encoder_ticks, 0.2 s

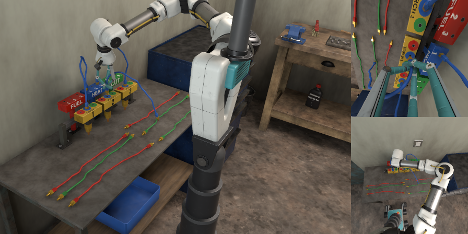R joints 105 37 -120 106 85 -77 83, 602 -221 197, 10 -22 -97, 96 -24 15, 21, tips 0 10 196, -3 -16 193, 23 3 192. Torso joints 446. Base. Camera -289 876 929, 38 -76 -53, -87 -49 8
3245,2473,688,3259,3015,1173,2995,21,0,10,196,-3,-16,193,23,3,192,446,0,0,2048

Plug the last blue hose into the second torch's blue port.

3246,2472,689,3258,3016,1171,2994,6,0,3,199,4,3,199,3,-2,199,446,0,0,2048
